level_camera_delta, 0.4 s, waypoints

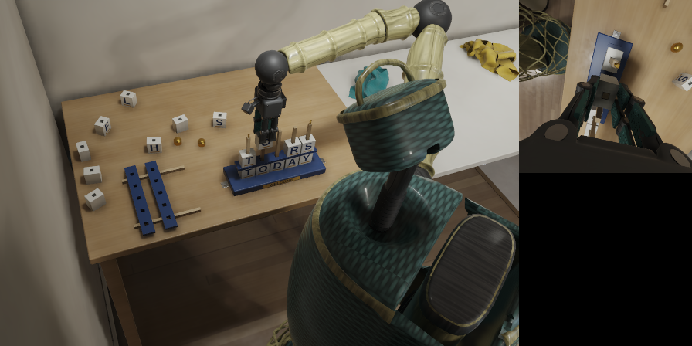R 78 981 1038, 0 100 0, -35 0 94, 31. Base. Camera 1178, 5 75 67, 100 -6 0

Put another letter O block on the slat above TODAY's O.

R500554500500500500490
